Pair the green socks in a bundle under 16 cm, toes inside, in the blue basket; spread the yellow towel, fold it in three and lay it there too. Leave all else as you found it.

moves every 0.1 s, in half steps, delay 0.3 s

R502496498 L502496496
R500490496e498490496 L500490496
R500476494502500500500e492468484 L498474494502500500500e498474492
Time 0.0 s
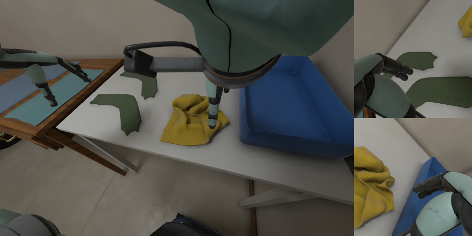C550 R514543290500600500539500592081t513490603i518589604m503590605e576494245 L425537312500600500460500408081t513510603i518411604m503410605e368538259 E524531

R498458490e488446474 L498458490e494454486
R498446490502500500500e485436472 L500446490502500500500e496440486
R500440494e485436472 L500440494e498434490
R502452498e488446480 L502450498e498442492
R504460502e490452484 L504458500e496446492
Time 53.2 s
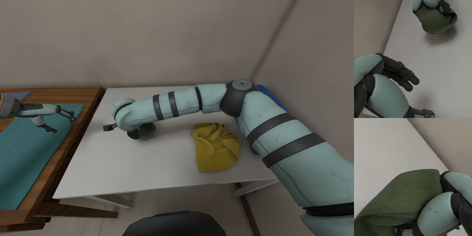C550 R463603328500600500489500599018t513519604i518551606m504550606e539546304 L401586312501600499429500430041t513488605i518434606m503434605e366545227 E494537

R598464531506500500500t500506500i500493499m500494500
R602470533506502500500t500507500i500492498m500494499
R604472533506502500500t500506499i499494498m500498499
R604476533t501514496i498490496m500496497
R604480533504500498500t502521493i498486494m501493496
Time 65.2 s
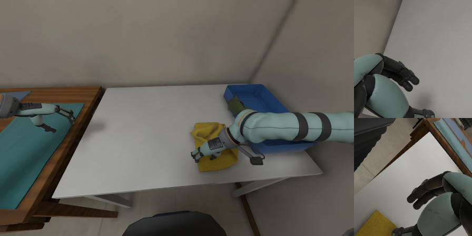C550 R527606291499600500400499492040t512513604i518566605m503566605e619547275 L401585312501600499429500430041t513488605i518434606m503434605e365545227 E494537

R506486506500500496500t500498500i500503500m500503500
R511472516500500490500t500492500i500508500m500508500
R518458531501500480500t500487500i500513500m500513500
R526446545501500474500t500483500i500517500m500517500
R535446560500500468500t500483499i500516499m500517500
R541456572502500464500
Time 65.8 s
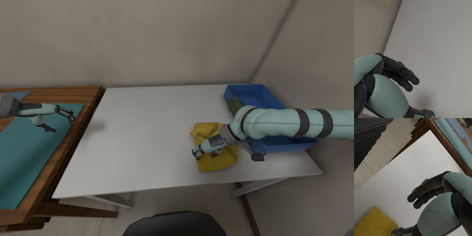C550 R528603293503600500400503492045t512511604i518568605m503568605e619544276 L401585312501600499429500430041t513488605i518434606m503434605e365545227 E494537

R548472582502500462500
R552486588502500462500
R556492589504500462500
R556494589504500462500
R554496588502500462500
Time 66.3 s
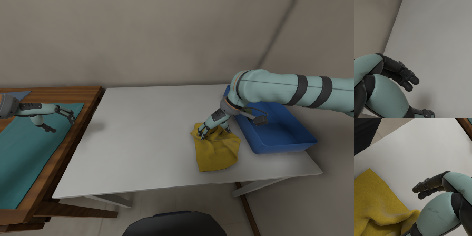C550 R539592311532595502406533492081t512490603i518589604m503589605e612536283 L401585312501600499429500430041t513488605i518434606m503434605e366545227 E494537

R554500586502500462500
R552508580504500466500
R547516570504498468500
R545524562505498472500
R541528556503500476500
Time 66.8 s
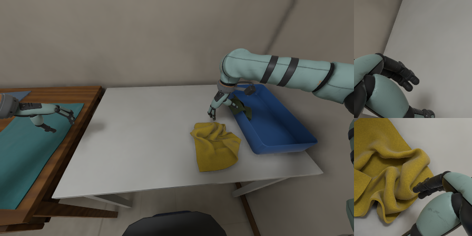C550 R554590337563578504423563493081t512490603i518589604m503589605e599534292 L401585312500600499429500430041t513488605i518434606m503434605e366545227 E494537

R538528550503500478500
R534526542503498480500
R524518531503498484500
R515512519504498490500
R508506508
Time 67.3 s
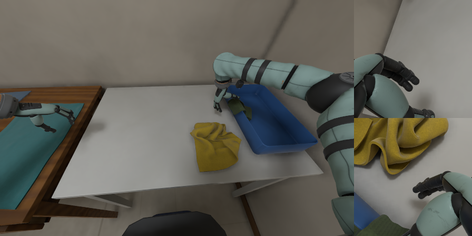C550 R565596354580560505440580495081t512490603i518589604m503589605e588540299 L401585312500600499429500430041t513488605i518434606m503434605e366545226 E494537

hold
hold
R510504500
R518510501
R526516505
